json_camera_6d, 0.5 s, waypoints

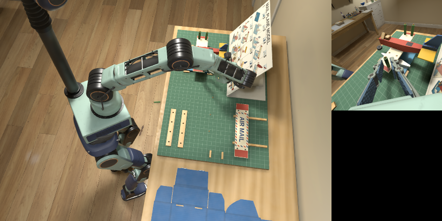R 197 -219 1505, -50 -31 81, 80 -53 29, 24. Base. Camera 2176, -1 -50 -87
{"arm": {"position": [0.197, -0.219, 1.505], "rotation": [-0.342, -0.790, -0.508, 0.797, -0.531, 0.289], "gripper": 0.024}, "base": [0.000, 0.000, 0.000]}

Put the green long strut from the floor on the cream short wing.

{"arm": {"position": [0.201, -0.211, 1.478], "rotation": [-0.480, -0.782, -0.396, 0.777, -0.590, 0.222], "gripper": 0.032}, "base": [0.000, 0.000, 0.000]}
